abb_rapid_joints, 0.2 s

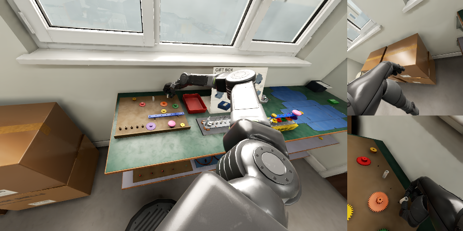R joints 101 68 -120 64 122 -25 -20, 585 -548 36, 8 6 -99, 100 0 8, 0, tips 17 35 106, 19 56 108, 7 44 66, -10 40 58, -21 40 53. L joints 110 66 -83 128 72 -84 63, 452 241 247, 0 0 -100, -100 0 0, 96, tips 15 12 123, 21 -106 124, 4 -106 125, -13 -107 122, -28 -104 102. Torso joints 195. Base. Head -46 41. Camera 124 -61 558, 42 -54 -73, -71 -70 10
T_ROB_R: MoveAbsJ [100.7,67.8,-120.2,63.8,122.1,-25.3,-19.6], vmax, fine, tool0;
T_ROB_R: g_MoveTo 0.3;
T_ROB_R: Set_thumb [17.4,34.7,105.9];
T_ROB_R: Set_index [18.9,56.3,107.8];
T_ROB_R: Set_middle [6.8,43.8,65.6];
T_ROB_R: Set_ring [-9.6,40.1,58.4];
T_ROB_R: Set_little [-21.4,40.3,53.1];
T_ROB_L: MoveAbsJ [109.9,66.1,-82.7,128.3,72.1,-83.9,62.5], vmax, fine, tool0;
T_ROB_L: g_MoveTo 96.0;
T_ROB_L: Set_thumb [15.0,12.0,123.1];
T_ROB_L: Set_index [21.1,-105.7,124.2];
T_ROB_L: Set_middle [4.0,-106.2,125.3];
T_ROB_L: Set_ring [-12.6,-106.9,121.5];
T_ROB_L: Set_little [-28.2,-104.4,102.2];
Set_torso [195.2];
Set_base [0.0,0.0,0.0];
Set_head [-45.7,41.3];

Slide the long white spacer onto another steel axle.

T_ROB_R: MoveAbsJ [107.6,76.0,-122.0,72.4,114.4,-28.0,-16.0], vmax, fine, tool0;
T_ROB_R: g_MoveTo 0.0;
T_ROB_R: Set_thumb [18.4,40.7,103.6];
T_ROB_R: Set_index [19.8,50.7,105.0];
T_ROB_R: Set_middle [6.8,44.8,63.6];
T_ROB_R: Set_ring [-9.6,40.8,56.8];
T_ROB_R: Set_little [-21.4,41.3,51.1];
T_ROB_L: MoveAbsJ [110.0,66.1,-82.7,128.4,72.1,-83.9,62.6], vmax, fine, tool0;
